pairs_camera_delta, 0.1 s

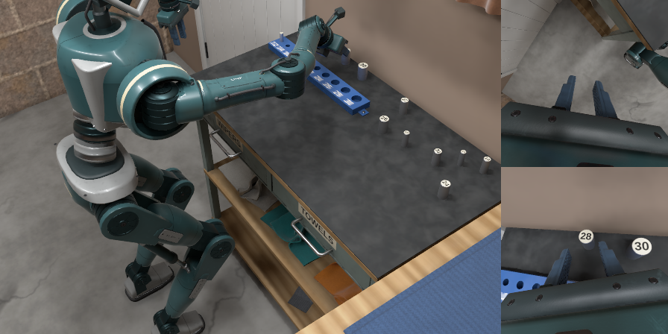R 275 -368 1777, 49 10 87, 76 43 -48, 46. L -235 -428 1887, 14 66 74, -44 71 -55, 30. Base. Camera 1884, -6 -70 -71

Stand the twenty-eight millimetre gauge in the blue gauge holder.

R: position x=+12 y=+0 z=+10 rotation rx=+0.1 ry=+0.1 rz=-0.1 | L: position x=+0 y=+0 z=+0 | base forward=+0 left=+0 turn_left=+0.0
